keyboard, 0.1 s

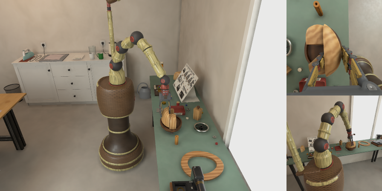R 151 942 1409, 0 97 -23, -100 0 -1, 49. Base. Camera 1083, -1 48 88, 100 3 0

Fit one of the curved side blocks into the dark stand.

> f3 x12
